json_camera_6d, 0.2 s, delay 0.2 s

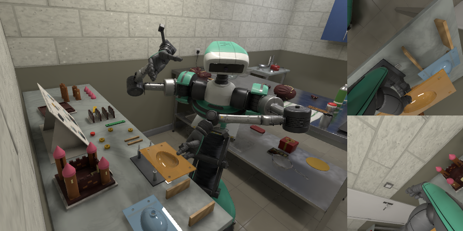R -29 -187 739, 46 46 -76, -86 44 -26, 96, tips 15 -12 123, 21 106 124, 4 106 125, -13 107 122, -28 104 102. L 22 162 823, -80 26 -54, 3 -88 -48, 0, tips 16 -40 123, 24 -52 125, 6 -52 125, -10 -43 56, -22 -41 51. Base. Camera 658, 7 -89 -45
{"right": {"position": [-0.029, -0.187, 0.739], "rotation": [-0.211, -0.773, -0.599, -0.862, 0.436, -0.258], "gripper": 0.096, "thumb": [0.015, -0.012, 0.123], "index": [0.021, 0.106, 0.124], "middle": [0.004, 0.106, 0.125], "ring": [-0.013, 0.107, 0.122], "little": [-0.028, 0.104, 0.102]}, "left": {"position": [0.022, 0.162, 0.823], "rotation": [0.595, 0.397, -0.698, 0.029, -0.879, -0.475], "gripper": 0.000, "thumb": [0.016, -0.040, 0.123], "index": [0.024, -0.052, 0.125], "middle": [0.006, -0.052, 0.125], "ring": [-0.010, -0.043, 0.056], "little": [-0.022, -0.041, 0.051]}, "base": [0.000, 0.000, 0.000]}

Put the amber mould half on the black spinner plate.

{"right": {"position": [-0.029, -0.187, 0.739], "rotation": [-0.211, -0.773, -0.599, -0.862, 0.436, -0.259], "gripper": 0.096, "thumb": [0.015, -0.012, 0.123], "index": [0.021, 0.106, 0.124], "middle": [0.004, 0.106, 0.125], "ring": [-0.013, 0.107, 0.122], "little": [-0.028, 0.104, 0.102]}, "left": {"position": [-0.021, 0.121, 0.892], "rotation": [0.584, 0.396, -0.709, 0.006, -0.875, -0.484], "gripper": 0.000, "thumb": [0.023, -0.085, 0.091], "index": [0.016, -0.026, 0.110], "middle": [0.004, -0.028, 0.108], "ring": [-0.010, -0.042, 0.056], "little": [-0.021, -0.041, 0.051]}, "base": [0.000, 0.000, 0.000]}
